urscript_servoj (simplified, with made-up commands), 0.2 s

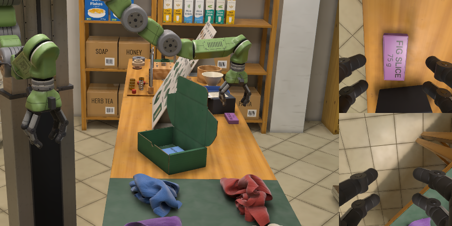R joints 10 -13 72 55 117 152 14, 494 -271 1044, 0 0 -100, -5 100 0, 42, tips 19 -29 147, 18 29 146, -18 29 146, -18 -29 147. L joints 62 42 0 51 136 115 135, 321 707 933, -9 5 -99, -56 -83 1, 72, tips 18 44 146, 18 -44 146, -18 -44 146, -18 44 146. Torso joints 837. Base. Camera 1727 -874 1592, -72 62 -33, 64 76 3
right: servoj([0.1764, -0.2251, 1.2628, 0.9547, 2.0376, 2.6483, 0.2368])
right: rq_move(170)
right: set_thumb([0.019, -0.029, 0.147])
right: set_index([0.018, 0.029, 0.146])
right: set_middle([-0.018, 0.029, 0.146])
right: set_ring([-0.018, -0.029, 0.147])
left: servoj([1.0855, 0.7385, 0.0075, 0.8933, 2.3745, 2.0027, 2.3631])
left: rq_move(110)
left: set_thumb([0.018, 0.044, 0.146])
left: set_index([0.018, -0.044, 0.146])
left: set_middle([-0.018, -0.044, 0.146])
left: set_ring([-0.018, 0.044, 0.146])
set_torso([0.837])
set_base([0.000, 0.000, 0.0000])

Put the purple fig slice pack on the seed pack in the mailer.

left: servoj([1.1271, 0.8230, -0.0811, 0.7588, 2.5170, 1.8021, 2.4242])
left: rq_move(108)
left: set_index([0.018, -0.044, 0.147])
left: set_middle([-0.018, -0.044, 0.147])
left: set_ring([-0.018, 0.045, 0.146])
set_base([0.000, 0.000, -0.0002])
